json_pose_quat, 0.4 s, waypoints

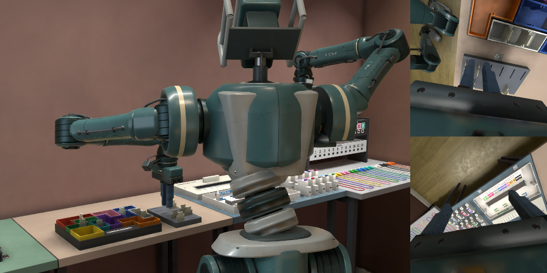R 385 -288 317, 0 0 -100, 0 100 0, 110. L 323 196 77, 0 0 -100, 92 38 1, 16. Base. Camera -1175 444 516, 96 -24 -15, -24 -97 0
{"right": {"position": [0.385, -0.288, 0.317], "rotation": [0.000, 0.000, 1.000, 0.000], "gripper": 0.110}, "left": {"position": [0.323, 0.196, 0.077], "rotation": [0.000, 0.555, 0.832, 0.003], "gripper": 0.016}, "base": [0.000, 0.000, 0.000]}

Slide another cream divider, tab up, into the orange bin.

{"left": {"position": [0.313, 0.155, 0.074], "rotation": [0.002, 0.549, 0.836, 0.001]}}
